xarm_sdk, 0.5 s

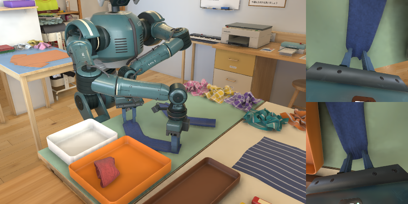R 553 -184 14, 0 0 -100, -43 91 0, 30. L 281 -167 15, -1 0 -100, -55 -83 0, 29. Base. Camera 1040 -816 565, -62 66 -42, 73 69 -1
right.set_servo_cartesian([553.3, -184.1, 14.5, 180.0, -0.1, -154.8])
right.set_gripper_position(232)
left.set_servo_cartesian([280.9, -167.4, 15.1, 179.8, 0.7, -33.6])
left.set_gripper_position(226)
base.move(0.0, 0.0, 0.0)

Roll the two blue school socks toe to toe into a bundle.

right.set_servo_cartesian([553.3, -184.1, 11.5, 180.0, -0.1, -154.8])
right.set_gripper_position(201)
left.set_gripper_position(203)
base.move(-0.2, -0.2, 0.0)
